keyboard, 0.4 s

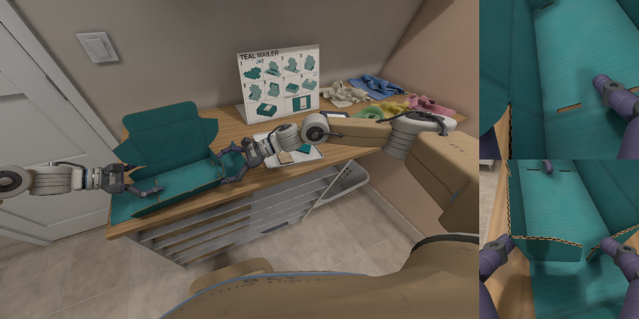R -57 428 335, -87 48 -10, -19 -14 97, 87, tips 0 -53 146, 0 51 147. L -279 451 312, 74 53 42, 28 32 -91, 68, tips 0 43 146, 0 -41 146. Base. Camera 481, 0 76 65, 100 0 0

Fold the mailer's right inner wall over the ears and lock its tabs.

R> a6 r2 w6 q4 L> x15 index 0 -1 1
